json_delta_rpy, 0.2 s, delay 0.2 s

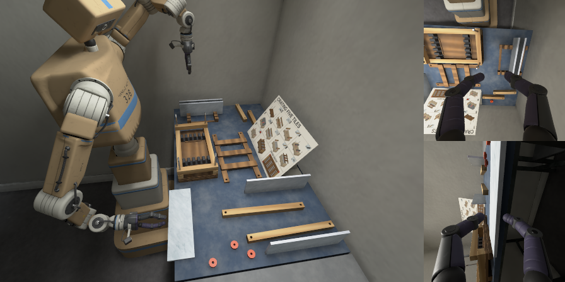R 161 -422 19, 98 -9 -19, -19 2 -98, 34, tips 0 -27 146, 0 24 147. L 385 202 394, 0 0 -100, 0 100 0, 36, tips 0 27 146, 0 -26 146. Base. Camera 263 -832 821, 18 71 -68, 97 -23 2

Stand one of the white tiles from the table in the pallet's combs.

{"right": {"position": {"x": -0.5, "y": 1.0, "z": -0.2}, "rotation": {"roll": 0.1, "pitch": -0.5, "yaw": 0.1}, "grip": 0.17, "thumb": {"thumb_x": 0.0, "thumb_y": 0.3, "thumb_z": 0.0}, "index": {"index_x": 0.0, "index_y": 2.3, "index_z": 1.0}}, "left": {"position": {"x": 0.1, "y": 0.3, "z": -0.1}}}
